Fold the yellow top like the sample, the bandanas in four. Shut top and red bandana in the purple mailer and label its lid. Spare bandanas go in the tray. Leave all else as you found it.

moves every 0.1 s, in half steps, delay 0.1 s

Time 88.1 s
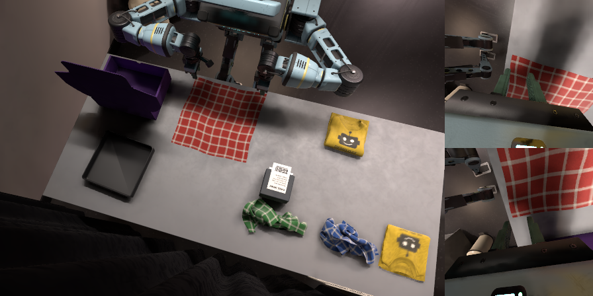C573 R458818436499600500472500404034e387769464 L535818414500600500472500404035e610772398

R497536503500500500497 L504538501500500500497
R495550504 L506552500
R495556504499502498500 L506558500500500500496
R495552504 L506554500
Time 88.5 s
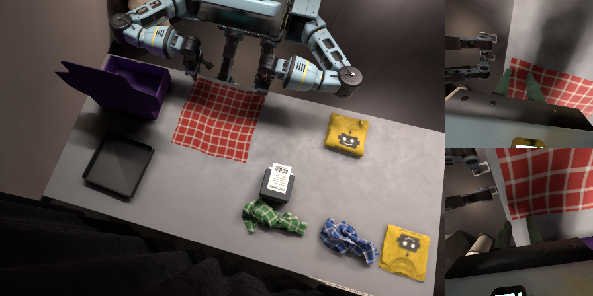C573 R458825437499600500472500404031e386773465 L536825414500600500472500404032e611777399

R497542503 L504544501
R499524502 L502524499
L502508499
hold
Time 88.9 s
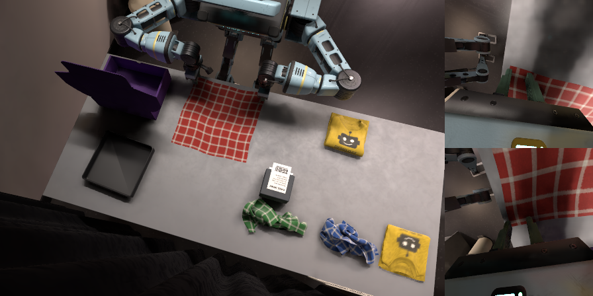C573 R457834437500600500472500404031e385778466 L537834414500600500472500404030e612782399

hold
R500500500
R500504500 L500504500
R500510500 L500510500
R500512500 L500512500
